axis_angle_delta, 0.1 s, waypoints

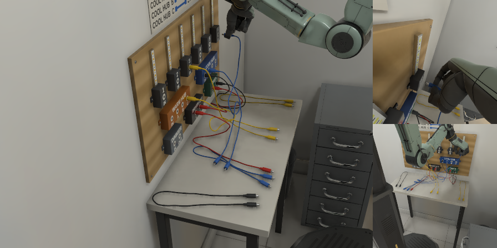R 629 -33 286, 29 10 -95, 33 -95 0, 0, tips 24 44 128, 26 68 130, 8 55 75, -14 52 67. Base. Camera -223 1052 780, 61 -59 -53, -72 -69 -6

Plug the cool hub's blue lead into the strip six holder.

position: 0.6 0.2 0.0; thumb: 0.1 0.7 -0.3; index: 0.1 -0.9 -0.6; middle: 0.0 0.0 0.0; ring: 0.0 0.0 0.0
base: 0.1 0.0 0.0
